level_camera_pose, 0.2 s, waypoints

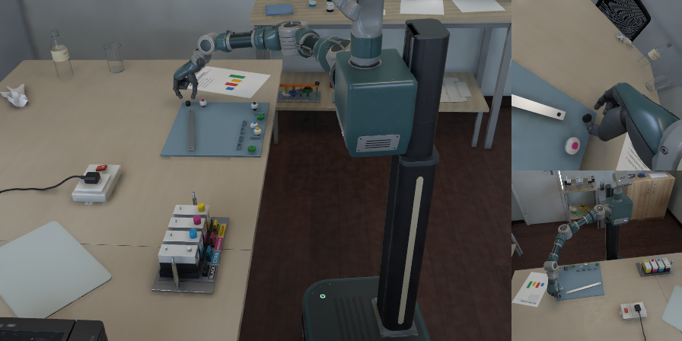R -303 970 1897, 0 100 0, -99 0 10, 17, tips 15 24 124, 15 69 125, 7 43 74, -10 40 66, -21 39 59. Base. Camera 1768, -3 57 82, 100 5 0
R424742724500600500401500510017t500500500i500500500m500500500r500500500l500500500 B500500500

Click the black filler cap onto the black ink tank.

R424743724500600500401500511017t500501500i500500501
